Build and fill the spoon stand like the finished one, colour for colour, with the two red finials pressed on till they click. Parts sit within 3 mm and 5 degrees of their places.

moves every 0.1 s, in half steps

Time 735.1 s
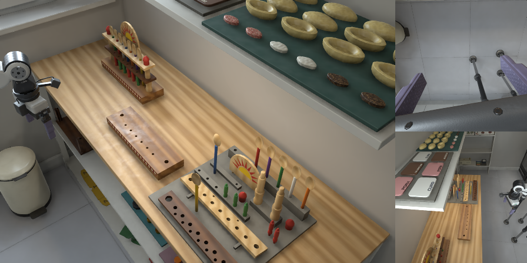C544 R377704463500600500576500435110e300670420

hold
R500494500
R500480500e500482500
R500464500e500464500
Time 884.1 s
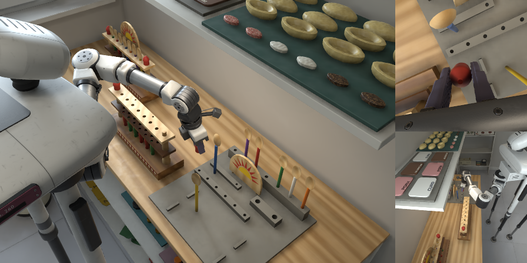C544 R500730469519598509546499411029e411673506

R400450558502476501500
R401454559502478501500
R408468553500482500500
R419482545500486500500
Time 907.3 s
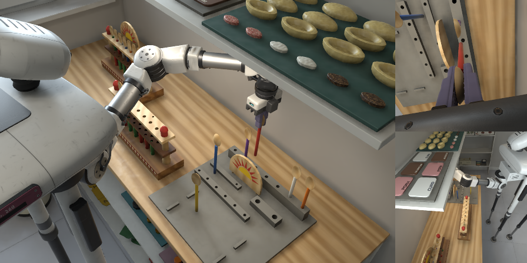C544 R551708475501600500579499561010e464662492

R421432495
R398456483
R388482467
R384500455e410504530
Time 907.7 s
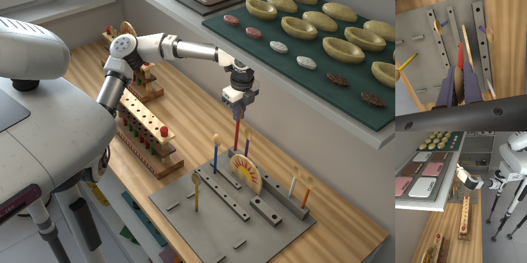C544 R530700470501600501579499561010e447655497

R381508458e413526533
R377508471e406526528
R376502488
R375496501
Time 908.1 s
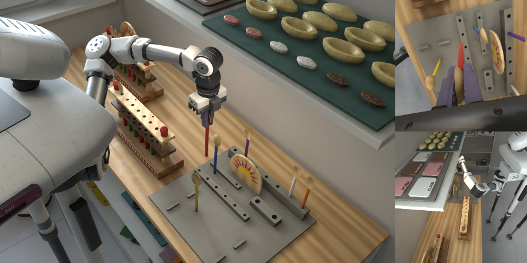C544 R505701465501600501579499561010e426659502

R377482511e375500497
R380468519e375498486
R386454526
R391448532e391510475
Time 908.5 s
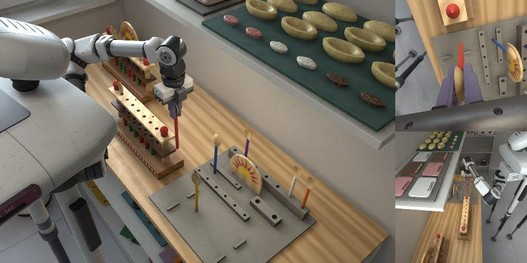C544 R480693469501600500579499561010e401660499

R395454545e383498459
R397466559e380494444
R408480579e392494438
R422492597e410490438
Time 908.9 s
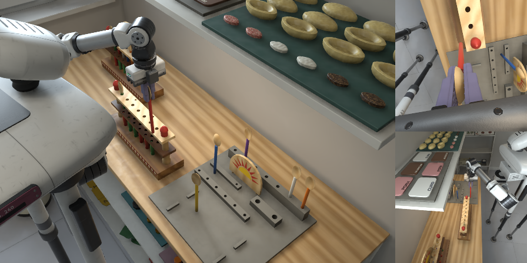C544 R460687482500600500579500561010e377660489

R433500606e431494447
R437504608e449496457
R438506610e463496466
R439506611e475506482
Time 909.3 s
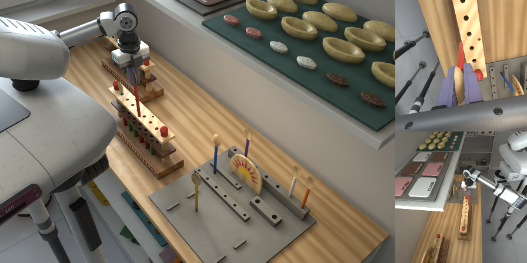C544 R446688504500600499579500561010e365658479

R442506610e486508492
R445510609e493494490
R451512599e500494496
R462514586
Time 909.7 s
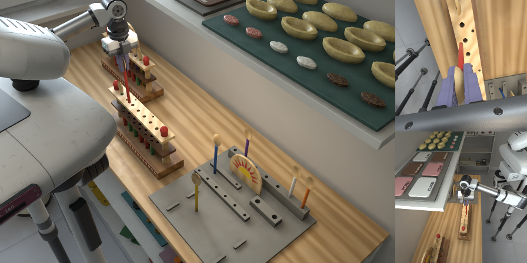C544 R435689525500600500579500561010e363659477

R475514566502502501500
R486514546
R494508524
R499504508
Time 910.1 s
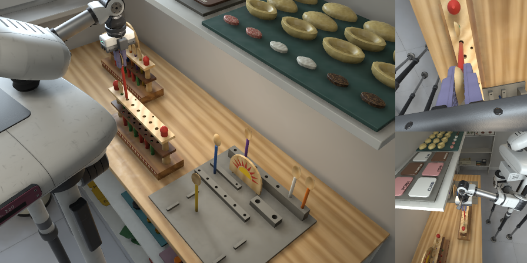C544 R432691533500600500580500560010e364661480

hold
R502500501
hold
R500504500500498500500
R500508500
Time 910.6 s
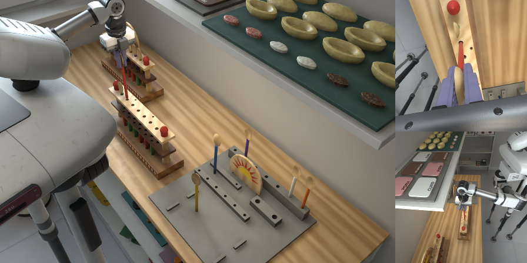C544 R432692534500600500579500561010e364661480

R500512500500498500500
R500516500
R500526500
R500536500
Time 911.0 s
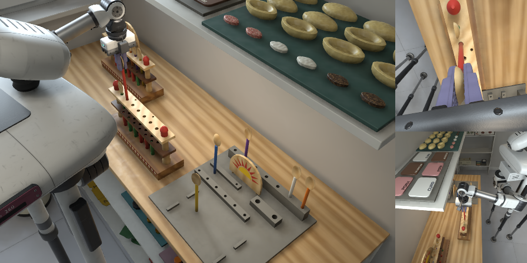C544 R432695534500600500579500561010e364663480

R500546500
R500552500
R500550500
R500546500
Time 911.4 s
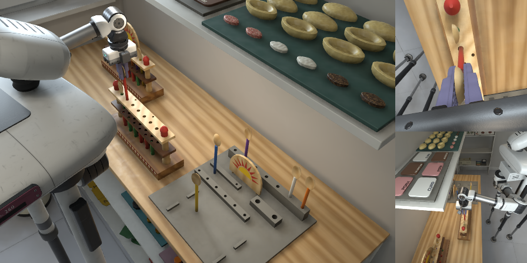C544 R432706534500600500579500561010e362668480

R500536500
R500530500
R500528500
R500534500
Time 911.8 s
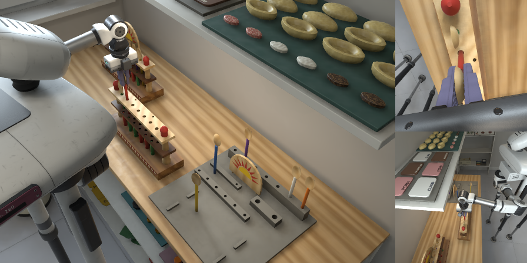C544 R432713534500600500579500561010e361671480

R500544500
R500552500
R500552500
R500548500
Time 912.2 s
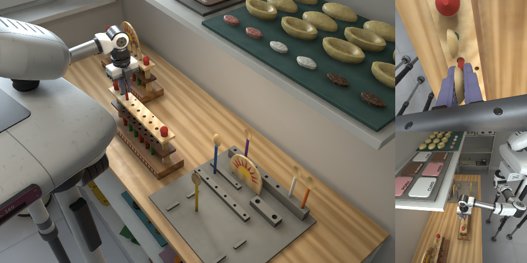C544 R432723534500600500579500562010e359676481

R500538500
R500528500
R500514500
hold
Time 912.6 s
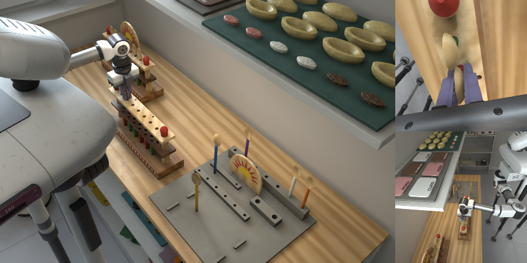C544 R432729534500600500579500562010e359679481

hold
R500502500500500500513
hold
hold
hold
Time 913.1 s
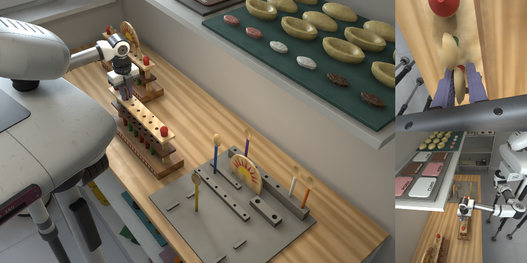C544 R432729534500600500579500562023e359679481

R500500500
hold
R500488500
R500468500
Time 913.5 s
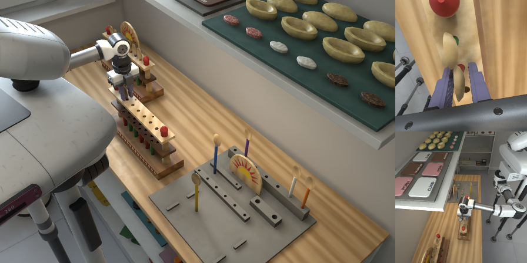C544 R432727534500600500579500562023e359679481

R500446500
R500432500
R506428496
R517432490
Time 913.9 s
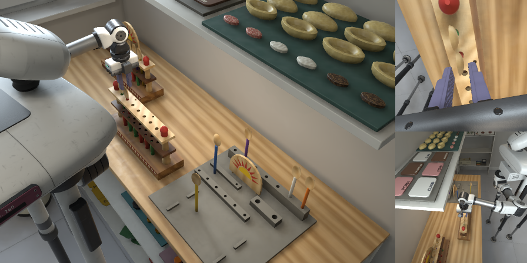C544 R433714533500600500579500562023e360673480

R538444478500500500507
R567460458
R589476443
R601492436
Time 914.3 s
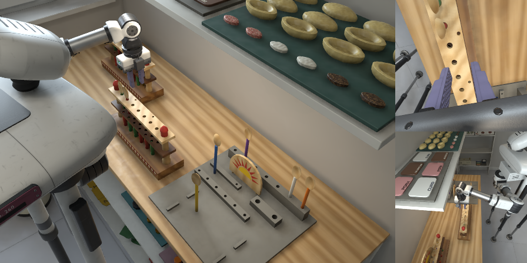C544 R448706524500600501579500561030e367666484

R605502431
R608506430e564474533
R607508432
R607508432
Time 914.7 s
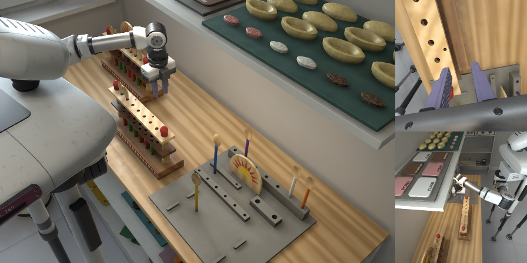C544 R470707510500600501579500562030e380661491

R607508432
R607508432
R607508432e601512539
R605510431e607520535
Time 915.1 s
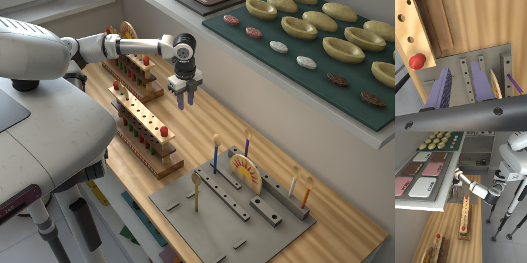C544 R493709495500600500579500562030e400659499

R605510431
R607508432
R607506432501502498500
R607508432e619510498
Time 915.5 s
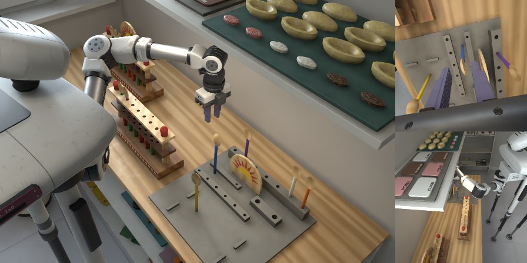C544 R515711481500600501579500561030e424659502

R607510432e622528496
R607510432498500499500e621524484
R605510433
R605508431
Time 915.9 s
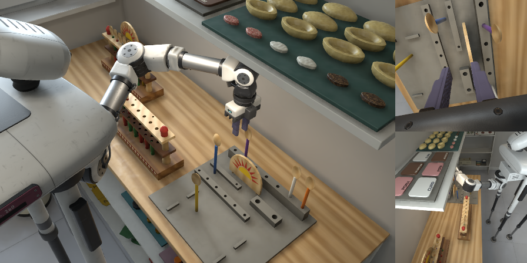C544 R538713467500600500579501561030e450663499

R607508432
R607510432
R606512434
R606512434
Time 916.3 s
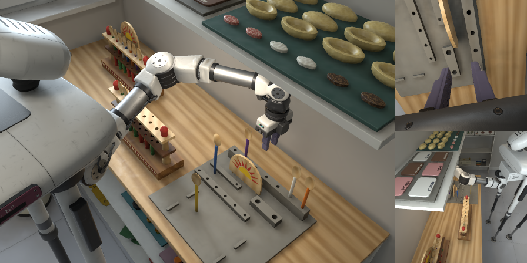C544 R560715453499600500579501561030e474664487

R600514437501502498500
R588516445
R569516459
R550516472
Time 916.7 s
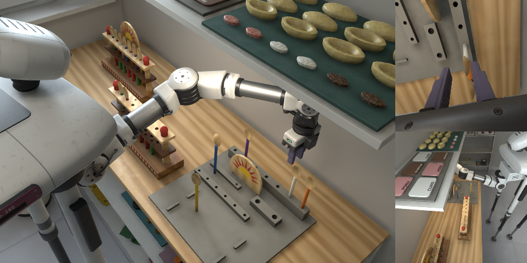C544 R578718442500600500580500560030e491668472

R530512483
R512506492
hold
hold
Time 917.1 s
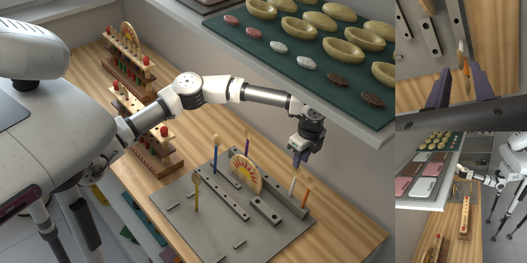C544 R580719441500600500580500560030e494670468

hold
hold
R502516501
R501534503498498499500
R499556502
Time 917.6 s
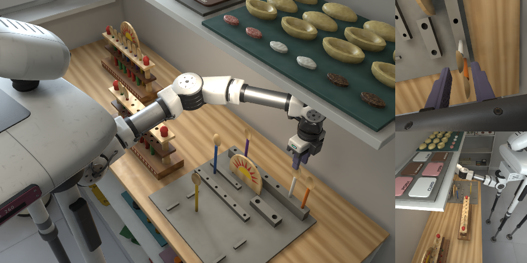C544 R580723441501600500580500561030e494671469

R499566502
R501560498
R500546500
R500530500
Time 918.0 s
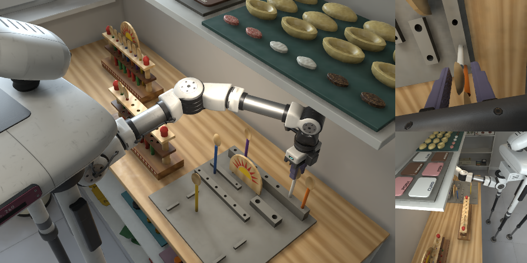C544 R580735441501600499579500561030e494677471

R500518500
hold
hold
R500500500500500500471
hold
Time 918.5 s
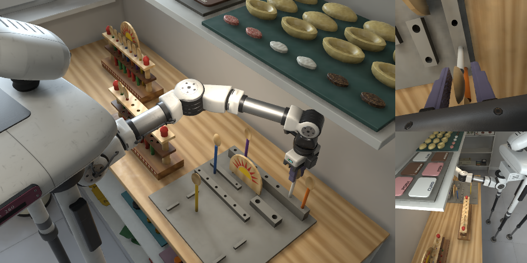C544 R580737441501600499579500561030e494678471

hold
hold
hold
hold
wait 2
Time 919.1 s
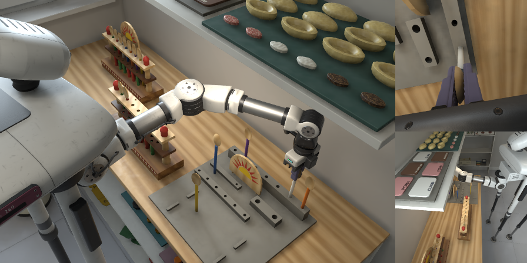C544 R580737441501600499579500561010e494678471

R500480500
R500460500
R500444500
R498442499
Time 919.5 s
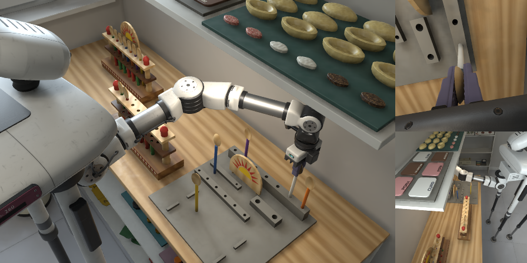C544 R580730441501600499579500561010e494675470

R500440500
R500442500
R497440501
R488440503
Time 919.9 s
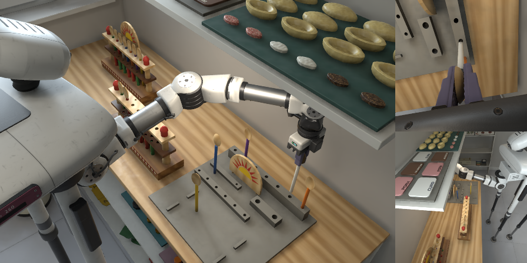C544 R580718441501600499579500561010e494669468

R463442510
R434448516
R406460524
R387474526
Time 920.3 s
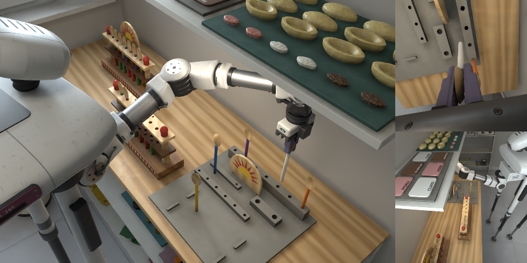C544 R568707444501600500579499561010e484662477

R380484529
R377488530
R377490530
R377492530
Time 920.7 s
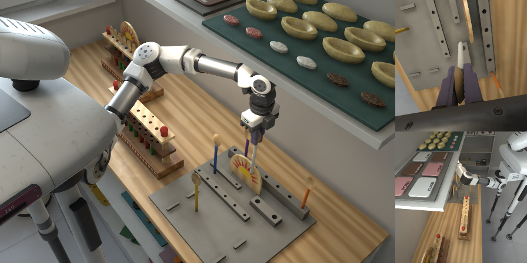C544 R542704450501600500579499561010e462658491

R379492531
R379490531
R378490529
R377488530
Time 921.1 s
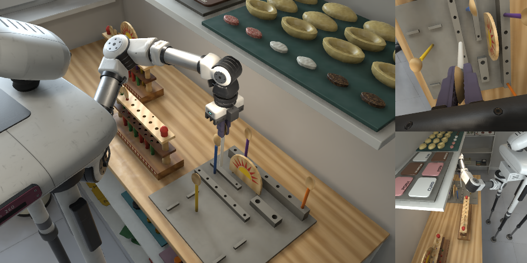C544 R517702455501600500579499561010e438657499

R379486531
R382480535
R384468538
R388460540
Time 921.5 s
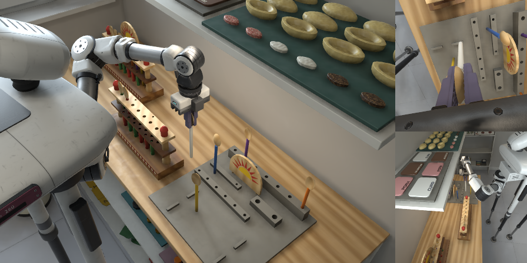C544 R492697462501600500579499561010e412660501

R390456545e384512481
R394456551e378498465
R398466562e372488447
R403478575e375486436
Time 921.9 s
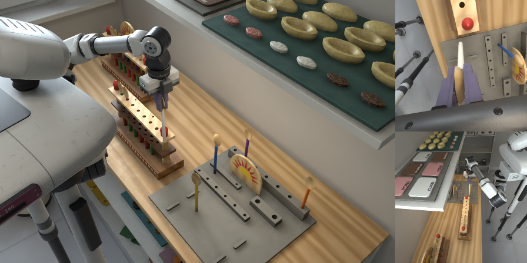C544 R470689473501600500579500561010e387660494

R415490591e397498441
R428496602e420494444
R436502609e444504459
R441502612e458492462
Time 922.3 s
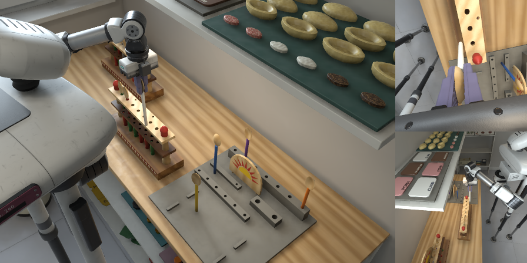C544 R454688493500600499579500561010e369660483

R443504613e472498474
R447506610e483506488
R455512600e490496489
R465514587e497488492
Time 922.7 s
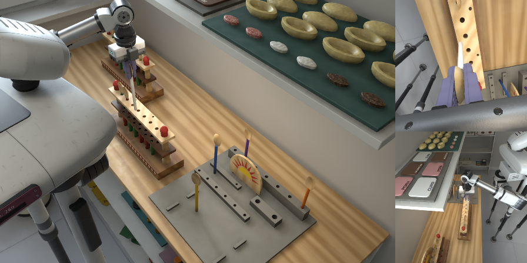C544 R442689515501600499579500561010e364660479

R475512566
R486512546
R495510526
hold
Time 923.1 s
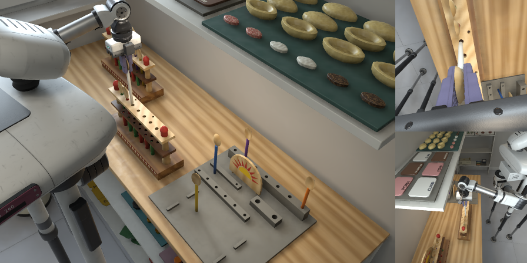C544 R438692525500600499579500561010e365660479

hold
hold
R501504498
R501508498
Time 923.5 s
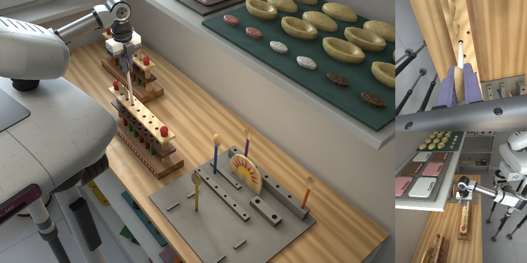C544 R439692525500600500579500561010e365660479

R500512500501500498500
R500516500
R500526500
R500534500
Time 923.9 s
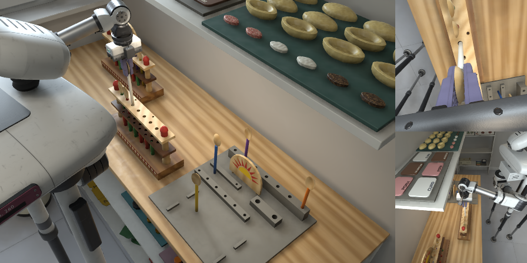C544 R439695525501600500579499561010e364662479

R500546500
R500552500
R500552500
R500546500
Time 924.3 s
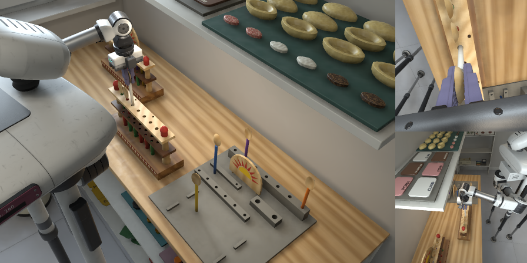C544 R439706525501600500579499561010e362667480

R500536500
R500528500
R500528500
R500534500
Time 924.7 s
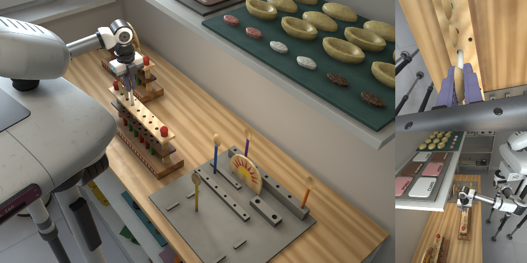C544 R439713525501600500579499561010e361671480

R500544500
R500552500
R500552500
R500548500
